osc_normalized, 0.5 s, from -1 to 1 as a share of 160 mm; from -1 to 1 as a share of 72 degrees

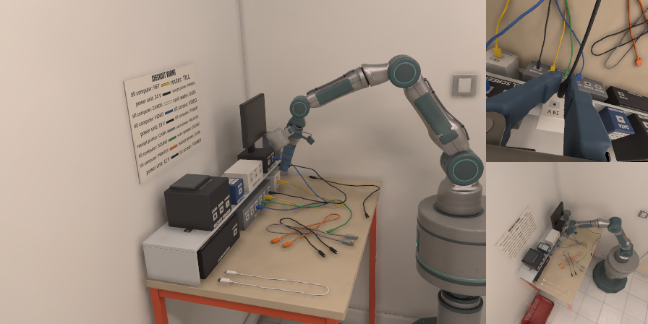R 647 192 1004, 27 10 -96, -18 98 5, 10. Base. Camera -34 1744 1594, 46 -83 -31, -88 -46 -8

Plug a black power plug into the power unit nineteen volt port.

[0.203, 0.050, -0.132, -0.001, -0.008, -0.048, 0.88, 0.000, 0.000, 0.000]
